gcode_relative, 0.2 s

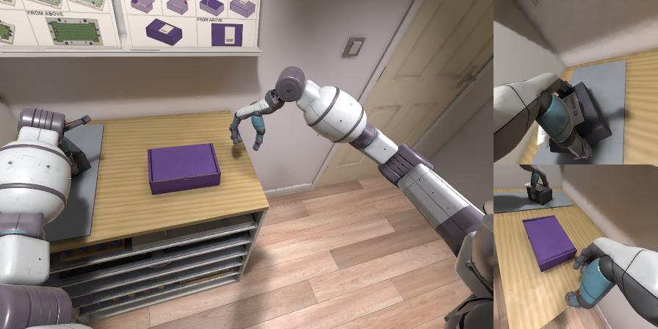R 769 -88 1022, -30 11 -95, 84 49 -21, 58, tips 21 19 153, 29 97 155, 6 97 154. L 968 493 938, 0 0 -100, -88 -48 0, 119, tips 21 12 151, 32 -141 149, 6 -128 154. Base. Camera 226 276 1630, 55 -39 -74, -44 -89 14

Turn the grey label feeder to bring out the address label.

T1 G91 G1 X0.0 Y0.0 Z0.0 A0.0 B0.0 C0.0 S58.3
T2 G91 G1 X0.0 Y-0.5 Z-0.7 A0.4 B0.1 C8.0 S110.9
T2 M100 (thumb) 0.2 1.4 -0.5
